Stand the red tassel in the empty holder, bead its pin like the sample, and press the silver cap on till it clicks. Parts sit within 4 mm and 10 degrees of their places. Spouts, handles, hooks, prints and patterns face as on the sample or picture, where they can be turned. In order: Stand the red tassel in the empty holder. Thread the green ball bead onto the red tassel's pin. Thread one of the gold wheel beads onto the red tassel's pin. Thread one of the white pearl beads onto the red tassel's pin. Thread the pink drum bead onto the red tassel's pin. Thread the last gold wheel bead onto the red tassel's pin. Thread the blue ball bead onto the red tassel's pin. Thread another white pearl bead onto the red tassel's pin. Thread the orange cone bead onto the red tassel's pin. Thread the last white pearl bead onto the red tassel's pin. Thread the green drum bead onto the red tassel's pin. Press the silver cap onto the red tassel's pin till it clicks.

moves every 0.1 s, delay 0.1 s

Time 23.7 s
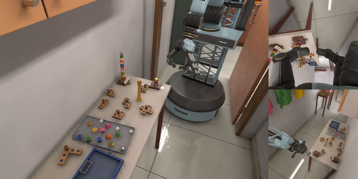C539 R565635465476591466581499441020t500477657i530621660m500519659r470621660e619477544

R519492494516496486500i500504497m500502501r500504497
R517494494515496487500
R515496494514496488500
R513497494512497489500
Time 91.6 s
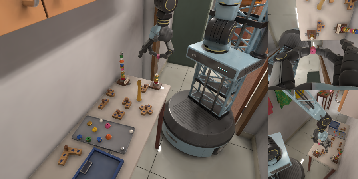C539 R532613460495600502411495545014t500479658i530595676m500517660r470594676e615468492

R500529500
R500534500
R500537501
R500536501
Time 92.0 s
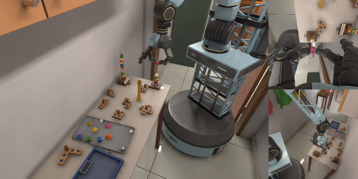C539 R532625460496600502411495545014t500479658i530595676m500517660r470594676e609469485

R501528501
R500518500t500503498m500496498
R500508500t500501500m500498500
Rt500499500m500501500
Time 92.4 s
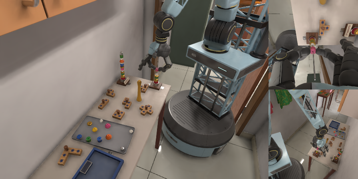C539 R532635460496600502411495545015t500479658i530595676m500517660r470594676e600472476

R500500500
Rt500499500
Rt500499500m500501500
Rt500496500i500504498m500504500r500504498
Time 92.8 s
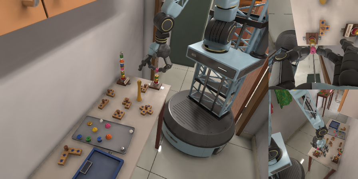C539 R532635460495600502411495545018t500478658i530595676m500519661r470594676e600472476

Rt500495500m500505500
Rt500498500i500512494m500503500r500512494
Ri500515491r500515492
Ri500516490r500520488
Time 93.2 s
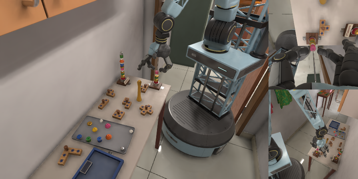C539 R532635460495600502411495545025t500475658i530606670m500523661r470605671e600472476

Ri500514490r500517489
Ri500511492r500511492
Ri500508494r500506495
Ri500505496
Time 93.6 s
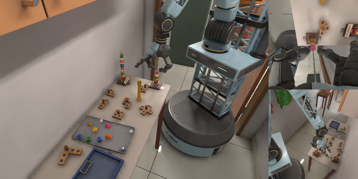C539 R532635460495600502411495545024t500475658i530621660m500523661r470622660e600472476

Rr500505496
R499497496500498500500i500501499
R495493489501495500500r500503497
R490487477501491499500
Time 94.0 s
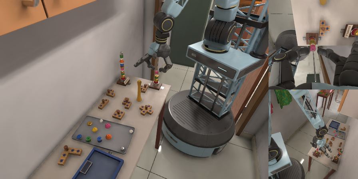C539 R531635459495600502410495543024t500475658i530624657m500523661r470624657e600472476

R483481465502486499500
R478479456502482499500
R474480452502480500500
R471484452502481500500
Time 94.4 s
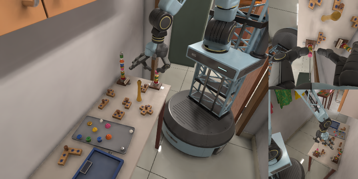C539 R523626442496600504402495520024t500475658i530624657m500523661r470625657e599473471

R468488453502481500500
R465493454502481500500
R462497455502481500500
R460501458501481500500
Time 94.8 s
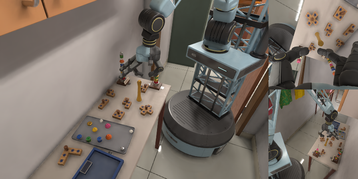C539 R511623426495600506400495497024t500475658i530624657m500523661r470625657e593476464

R459505460501482501500
R457509462501482501500
R456512464502482502500
R455516466501482502500
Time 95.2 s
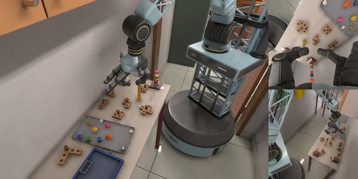C539 R495625409493599507404495471024t500475658i530624657m500523661r470625657e581484452

R455519469501483502500
R455522471501483502500
R454524473501483502500
R454526475500484502500
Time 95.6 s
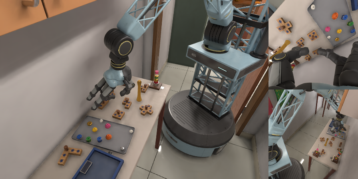C539 R475634395489599508416495446024t500475658i530624657m500523661r470625657e563500441

R454529479500484502500
R455532480501483502500
R455534482501483503500
R459534485500483503500
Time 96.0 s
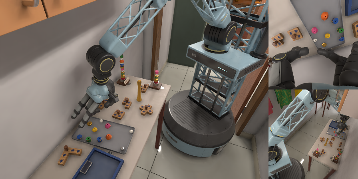C539 R459644387487599507429496430024t500475658i530624657m500523661r470625657e551512436

R465532490500483503500
R476525493500486502500
R486516496500490502500
R494507499499494502500
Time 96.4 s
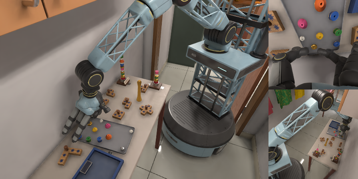C539 R446656383484599505445495416024t500475658i530624657m500523661r470625657e540526434

hold
R500500501
R500500500
hold
